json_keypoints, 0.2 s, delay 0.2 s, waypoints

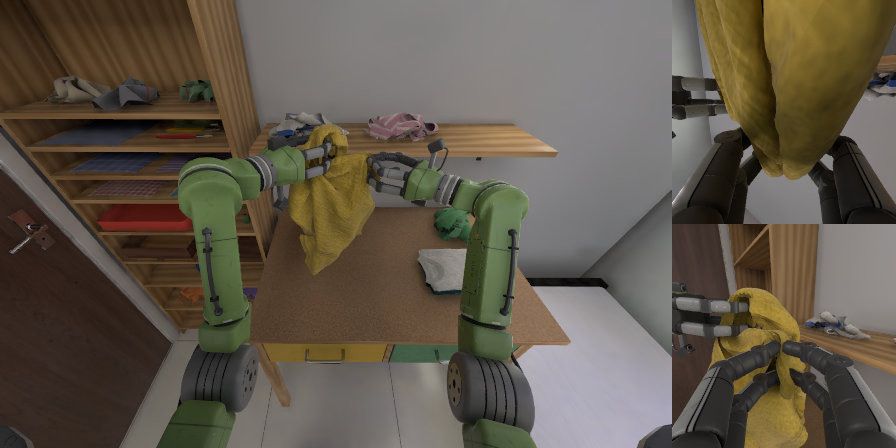R 622 -85 1291, 58 81 0, 81 -58 0, 0, tips 18 -10 145, 18 6 143, -18 8 144, -18 -7 144. L 620 33 1330, 80 -59 -10, 59 80 0, 2, tips 19 9 145, 18 -8 145, -18 -9 146, -18 9 147. Base. Head 0 40. Camera 119 -1 1548, 76 0 -65, 0 -100 0
{"right": {"points": [552.0, -182.7, 1290.5, 613.5, -79.2, 1291.0, 629.8, -90.8, 1291.0], "thumb": [18.3, -10.2, 145.0], "index": [18.4, 5.7, 143.4], "middle": [-18.4, 8.2, 144.3], "ring": [-18.4, -7.4, 143.9]}, "left": {"points": [524.2, 103.7, 1342.4, 626.9, 41.7, 1330.5, 613.9, 24.0, 1330.5], "thumb": [18.9, 9.4, 145.5], "index": [18.4, -8.5, 145.5], "middle": [-18.4, -8.6, 146.3], "ring": [-18.4, 8.7, 146.5]}, "base": [0.0, 0.0, 0.000], "head": [-0.001, 0.701]}

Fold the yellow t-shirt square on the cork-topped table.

{"right": {"points": [551.2, -185.5, 1335.0, 613.5, -82.6, 1329.3, 629.7, -94.4, 1329.4], "thumb": [18.3, 10.9, 133.5], "index": [18.4, -22.1, 126.3], "middle": [-18.4, -21.0, 126.5], "ring": [-18.4, 22.1, 125.9]}, "left": {"points": [533.8, 116.7, 1352.1, 626.5, 44.1, 1327.0, 612.9, 29.5, 1326.7], "thumb": [18.7, 8.4, 144.5], "index": [18.4, -5.6, 143.5], "middle": [-18.4, -5.7, 143.3], "ring": [-18.4, 4.7, 143.5]}, "base": [0.1, -0.5, 0.001], "head": [-0.001, 0.704]}
